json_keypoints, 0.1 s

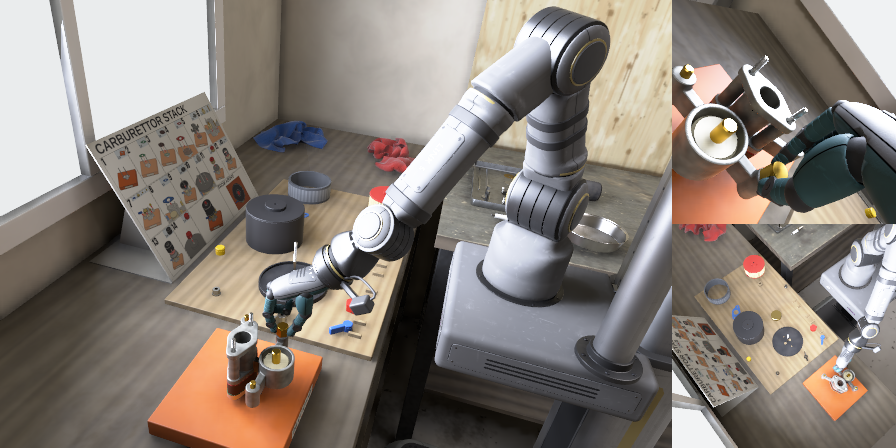R 401 263 934, 10 1 -99, 98 19 10, 4, tips 13 27 105, 13 52 105, 6 37 56. Base. Camera 209 779 1430, 21 -84 -49, -95 -29 9
{"arm": {"points": [389.1, 261.2, 1053.9, 389.4, 260.5, 933.2, 413.2, 265.2, 935.7], "thumb": [12.8, 27.4, 104.6], "index": [12.9, 51.7, 105.4], "middle": [5.5, 37.0, 55.8]}, "base": [0.0, 0.0, 0.000]}

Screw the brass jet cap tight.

{"arm": {"points": [389.5, 264.1, 1054.4, 391.9, 263.3, 934.1, 411.8, 263.5, 936.1], "thumb": [13.5, 35.9, 102.3], "index": [13.7, 44.6, 102.9], "middle": [5.5, 37.0, 54.5]}, "base": [0.1, 0.1, 0.001]}
